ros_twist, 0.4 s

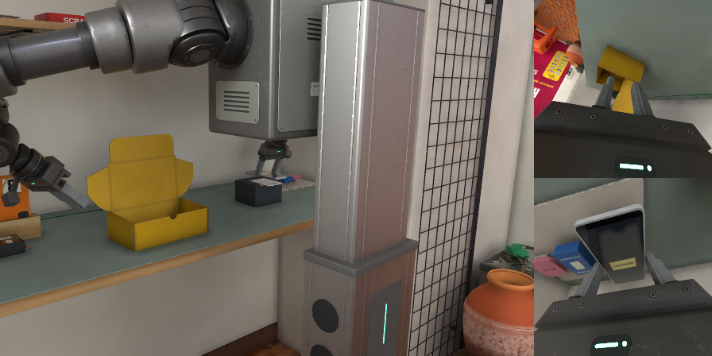R 662 -496 62, 41 -1 -91, 2 100 0, 74. L 440 315 131, 1 -72 -70, 97 17 -16, 30. Base. Camera -597 725 415, 70 -68 -21, -69 -72 2

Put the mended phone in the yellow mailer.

right_twist: {linear: {x: -0.142, y: 0.113, z: 0.109}, angular: {x: 0.00, y: -0.01, z: 0.54}}
right_gripper: {position: 0.067}
left_twist: {linear: {x: 0.000, y: 0.000, z: 0.000}, angular: {x: 0.00, y: 0.00, z: 0.00}}
left_gripper: {position: 0.030}
cmd_vel: {linear: {x: 0.000, y: 0.000}, angular: {z: 0.000}}
